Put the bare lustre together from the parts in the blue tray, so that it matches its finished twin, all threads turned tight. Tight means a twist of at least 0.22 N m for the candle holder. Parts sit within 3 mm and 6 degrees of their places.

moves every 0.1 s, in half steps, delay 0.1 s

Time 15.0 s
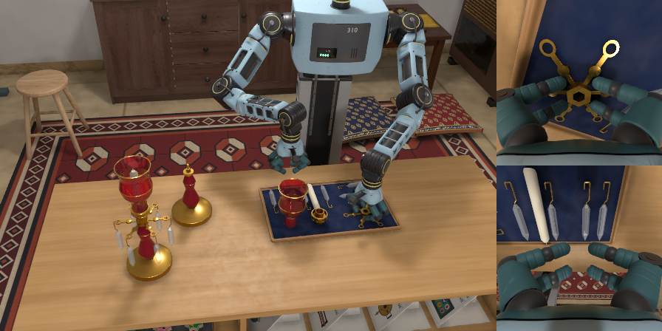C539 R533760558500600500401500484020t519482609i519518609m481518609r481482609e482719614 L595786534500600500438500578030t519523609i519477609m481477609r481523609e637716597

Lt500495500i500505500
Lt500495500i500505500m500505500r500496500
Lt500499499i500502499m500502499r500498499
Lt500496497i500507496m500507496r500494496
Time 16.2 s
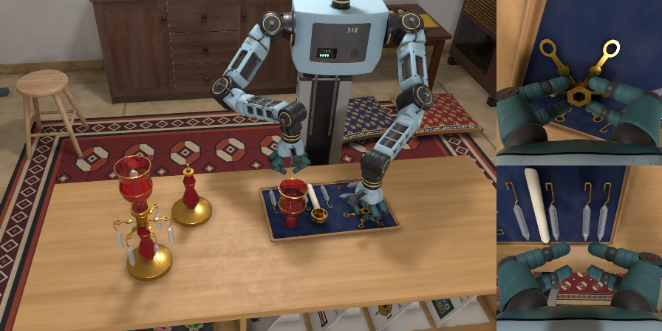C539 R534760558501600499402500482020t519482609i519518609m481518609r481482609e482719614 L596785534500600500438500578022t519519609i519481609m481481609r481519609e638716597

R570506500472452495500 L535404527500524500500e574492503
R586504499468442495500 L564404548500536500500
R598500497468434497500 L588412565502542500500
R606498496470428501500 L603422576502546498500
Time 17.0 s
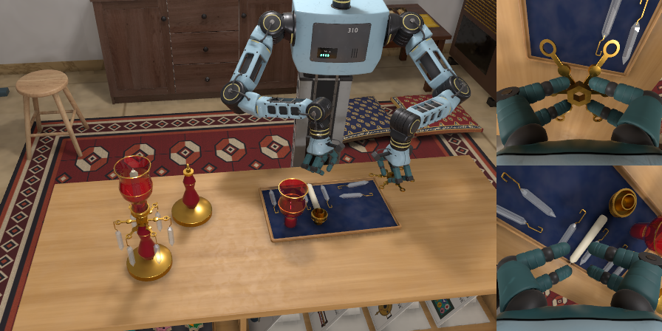C539 R562760556510596475434487426020t519482609i519518609m481518609r481482609e490721610 L618758550500600498471501596022t519519609i519481609m481481609r481519609e669713604

R608510492505424522500e598470437 L598402571504546498500
R602524492513426522500 L594398569504546498500e590430551
R594538493519428523500 L590396567504546498500e582424553
R574554495525432521500 L586398565504544498500
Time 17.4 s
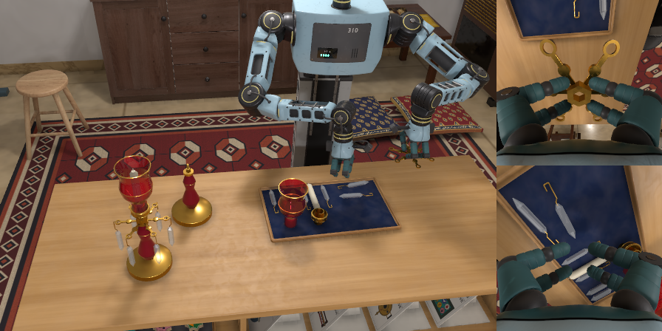C539 R579763554507598481471484406020t519482609i519518609m481518609r481482609e505718600 L633743561500600499496501600022t519519609i519481609m481481609r481519609e685705613

R552564496527438519500 L578402563504542500500
R528568497524452513500 L566420552502534500500
R512562498518466507500 L551438542502528500500
R502544500 L531462527
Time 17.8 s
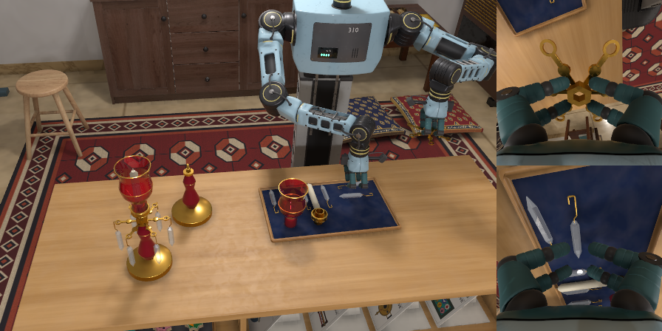C539 R588772554501600497504497400020t519482609i519518609m481518609r481482609e522714596 L645728570499600499518501598022t519519609i519481609m481481609r481519609e696694623

R498526502504492500500
L504492506
hold
hold
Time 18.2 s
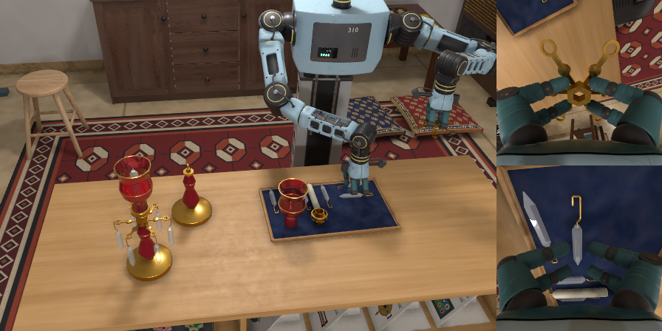C539 R588777554500600500510500400020t519482609i519518609m481518609r481482609e525715597 L648724573499600500523500597022t519519609i519481609m481481609r481519609e699691626

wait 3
L496500504
R498502502
hold
hold
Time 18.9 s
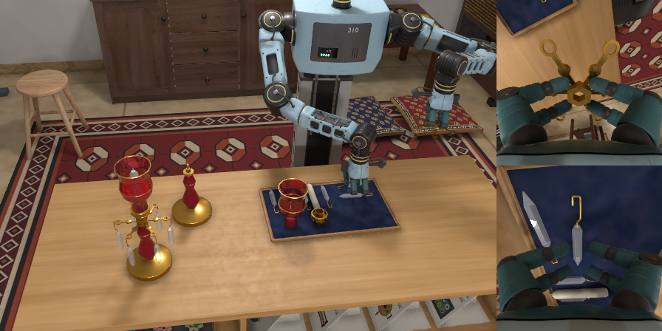C539 R588777554500600500510500400020t519482609i519518609m481518609r481482609e525715597 L648724573500600500523500597022t519519609i519481609m481481609r481519609e699691626

R498516504
R498530506
R498544508500500502500
R500548506
R498544504
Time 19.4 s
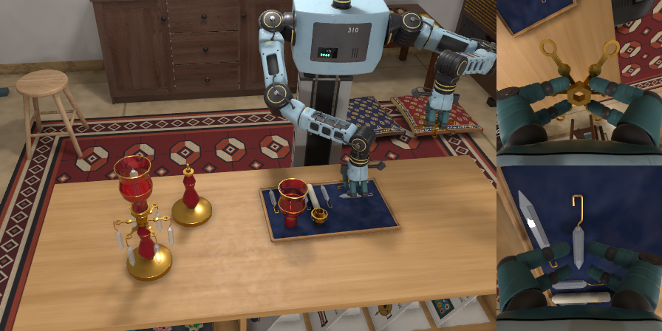C539 R588780554500600500509500400020t519482609i519518609m481518609r481482609e526716598 L648724573500600500523500597022t519519609i519481609m481481609r481519609e699691626

R500536502
hold
hold
hold
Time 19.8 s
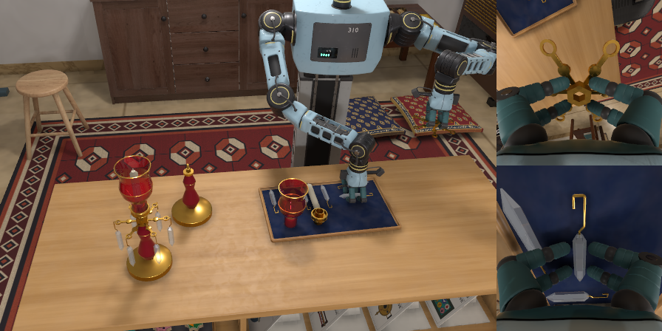C539 R588786555499600500510500400020t519482609i519518609m481518609r481482609e528718599 L648724573500600500523500597022t519519609i519481609m481481609r481519609e699691626

R498506500t500505500i500495500m500495500r500505500
hold
Rr500505500
Rt500499500i500500501m500500501r500500501
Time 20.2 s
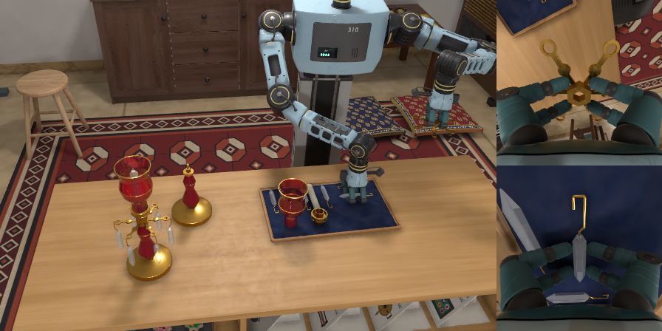C539 R588786555500600500510500400013t519486608i519515608m481515609r481485609e528718599 L648724573500600500523500597022t519519609i519481609m481481609r481519609e699691626

Rt500501500i500498499m500498499r500502499
Rt500502499i500497498m500496498r500503498
hold
Rm500497498
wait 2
R498490502
R498474502500500498500
R500454502496502488500
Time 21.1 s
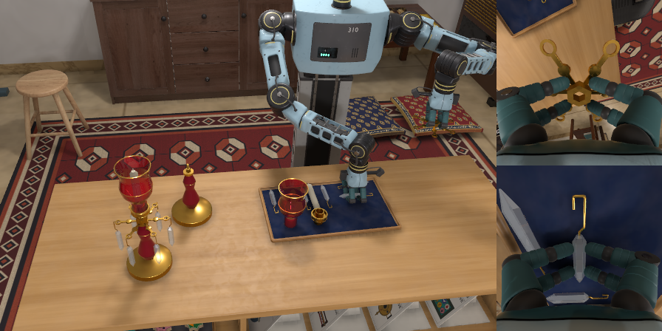C539 R588786555499600500510500400012t519486608i519514608m481514608r481486608e528718599 L648724573500600500523500597022t519519609i519481609m481481609r481519609e699691626

R500436502495504476500
R508420506491508460500
R516406507490512446500e408508509
R532398509488514432500e409514519
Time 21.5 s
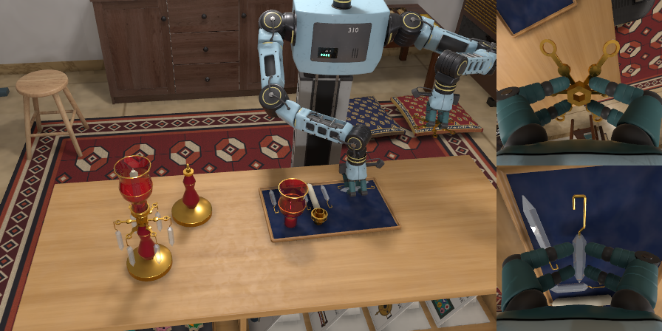C539 R589777555510599497508496400012t519486608i519514608m481514608r481486608e520718599 L648724573499600500523500597022t519519609i519481609m481481609r481519609e699691626

R546394512489514424500
R560396512489514420500
R570400512491514418500 L500500502500500498500
R582408511493512418500
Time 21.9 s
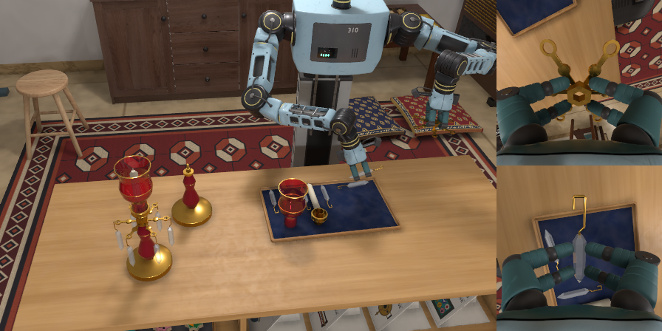C539 R596761556545588489497489401012t519486608i519514608m481514608r481486608e507721603 L648724573499600500523500597022t519519609i519481609m481481609r481519609e699691626

R590416509493512416500
R600424507495510414500 L498502502
R606434506495508414500
R610444502495508416500
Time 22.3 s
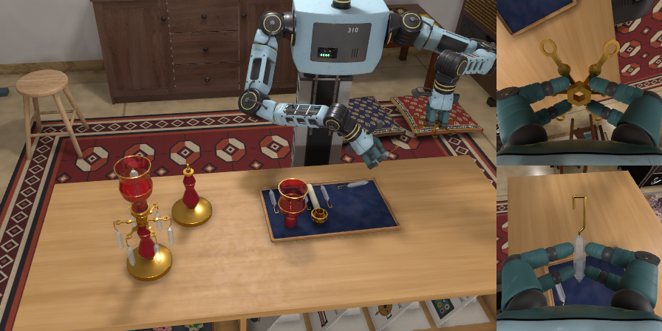C539 R611746557578560482486490402012t519486608i519514608m481514608r481486608e506728610 L648724573500600500523500597022t519519609i519481609m481481609r481519609e699691626

R608456498497506418500
R600470491497506426500
R590482489498506436500
R575492487498506454500
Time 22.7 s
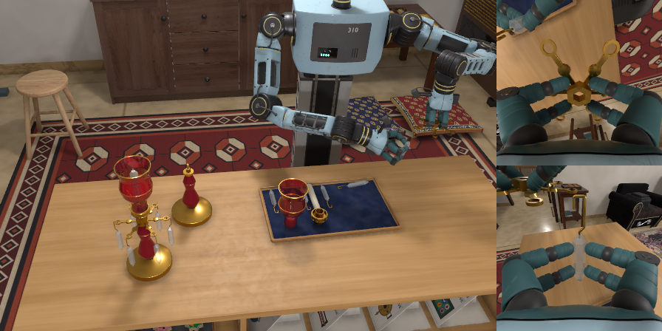C539 R629737557596521480481496402012t519486608i519514608m481514608r481486608e517735616 L648724573500600500523500597022t519519609i519481609m481481609r481519609e699691626

R560498488499504470500
R540500493
R522502497500502492500
hold
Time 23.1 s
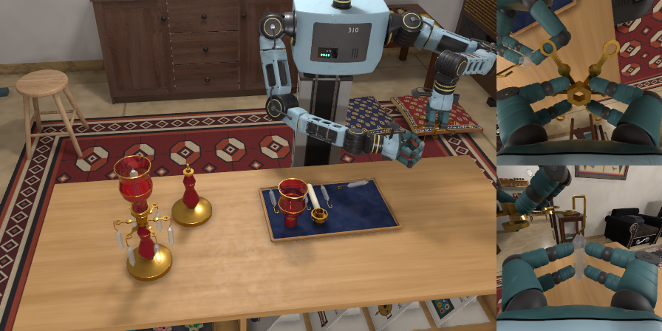C539 R640736555598502478478500402012t519486608i519514608m481514608r481486608e531737620 L648724573500600500523500597022t519519609i519481609m481481609r481519609e699691626

hold
R498502502
L498500502
R504502502
R514502502498502500500
